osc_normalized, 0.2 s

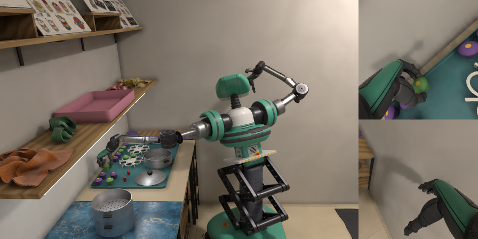R 418 -325 344, 1 0 -100, 100 0 1, 96, tips 15 -12 123, 21 106 124, 4 106 125, -13 107 122, -28 104 102. L 338 838 52, 1 1 -100, -63 -78 -1, 35, tips 15 -21 124, 24 -72 126, 7 -70 125, -10 -40 64, -21 -39 58. Base. Camera -1439 1052 885, 88 -36 -31, -41 -91 -8

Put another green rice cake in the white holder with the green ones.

[0.000, 0.000, 0.000, 0.000, 0.000, 0.000, -1.00, 0.000, 0.000, 0.000, 0.000, 0.000, 0.000, 0.000, 0.000, 0.000, 0.000, 0.000, 0.000, 0.000, 0.000, 0.000, 0.089, -0.178, 0.088, 0.000, 0.000, 0.000, 0.59, 0.000, 0.000, 0.000, -0.002, 0.017, -0.008, -0.006, 0.017, -0.006, 0.000, 0.000, -0.014, 0.000, -0.007, -0.011, 0.000, 0.000, 0.000]
